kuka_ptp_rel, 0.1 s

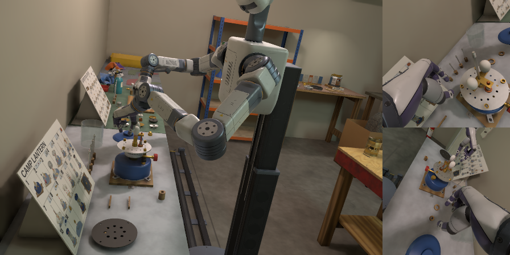R joints 27 66 -32 111 95 -69 -47, 444 -274 1062, -1 0 -100, 26 97 0, 28, tips 15 17 125, 15 76 125, 6 44 74, -10 40 66, -21 39 59. L joints 47 41 -60 113 45 -63 39, 520 73 1050, -4 -17 -98, -89 46 -4, 12, tips 15 -27 124, 16 -65 126, 7 -43 74, -10 -40 66, -21 -39 59. Torso joints 862. Base. Camera 513 1325 1538, -19 -92 -33, -98 14 15

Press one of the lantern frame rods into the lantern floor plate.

R: PTP_REL {A1 -0.01, A2 -0.01, A3 0.00, A4 -0.10, A5 0.05, A6 -0.01, A7 -0.10}
R: GRIP(28.0)
L: PTP_REL {A1 0.23, A2 -1.83, A3 0.04, A4 -5.26, A5 -0.09, A6 2.02, A7 -1.49}
L: GRIP(5.0)
L: SET_thumb({thumb_x 0.1, thumb_y -3.4, thumb_z -1.0})
L: SET_index({index_x 0.0, index_y 3.4, index_z -1.0})
L: SET_middle({middle_x 0.0, middle_y 0.1, middle_z -3.2})
L: SET_ring({ring_x 0.1, ring_y 0.0, ring_z -1.5})
L: SET_little({little_x -0.2, little_y -1.0, little_z -2.0})
